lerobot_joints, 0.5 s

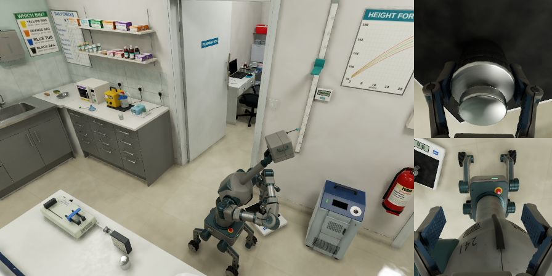R joints 135 1 -54 115 -58 115 -54, 311 33 885, -1 0 -100, 0 -100 0, 96. L joints 11 46 -28 46 83 -27 2, 167 578 103, 0 0 -100, 59 -80 0, 67. Torso joints 34. Base. Camera 668 -1205 2186, -49 69 -54, 82 58 0
{"right_j1.pos": 134.7, "right_j2.pos": 1.4, "right_j3.pos": -53.5, "right_j4.pos": 114.9, "right_j5.pos": -58.3, "right_j6.pos": 114.5, "right_j7.pos": -54.5, "right_grip.pos": 100, "left_j1.pos": 11.2, "left_j2.pos": 46.4, "left_j3.pos": -28.4, "left_j4.pos": 46.4, "left_j5.pos": 82.9, "left_j6.pos": -26.8, "left_j7.pos": 1.6, "left_grip.pos": 70, "t1.pos": 34.5, "forward.pos": 0.0, "left.pos": 0.0, "turn_left.pos": 0.0}

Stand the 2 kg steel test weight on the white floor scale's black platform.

{"right_j1.pos": 134.5, "right_j2.pos": 1.4, "right_j3.pos": -53.6, "right_j4.pos": 114.9, "right_j5.pos": -58.4, "right_j6.pos": 114.5, "right_j7.pos": -54.6, "right_grip.pos": 100, "left_j1.pos": 13.4, "left_j2.pos": 44.1, "left_j3.pos": -27.5, "left_j4.pos": 41.5, "left_j5.pos": 84.8, "left_j6.pos": -27.4, "left_j7.pos": -3.6, "left_grip.pos": 59, "t1.pos": 34.8, "forward.pos": 0.0, "left.pos": -0.1, "turn_left.pos": 0.0}
